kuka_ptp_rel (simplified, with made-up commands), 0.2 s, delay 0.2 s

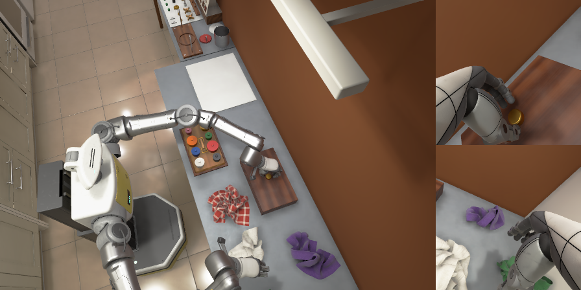R joints 47 93 -25 102 -102 78 -141, 576 -458 1116, 0 0 -100, 97 -26 0, 104, tips 9 -10 133, 25 112 135, 7 113 135, -11 113 131. L joints 97 20 -97 44 -91 49 -138, 810 -59 960, 0 0 -100, -99 16 0, 38, tips 14 -23 134, 25 -78 135, 7 -78 135, -11 -43 72. Torso joints 691. Base. Camera 477 -547 2366, 8 45 -89, 97 -23 -3

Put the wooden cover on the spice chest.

L: PTP_REL {A1 -0.59, A2 -0.36, A3 -0.23, A4 -0.32, A5 -0.32, A6 -0.56, A7 0.20}
L: GRIP(38.8)
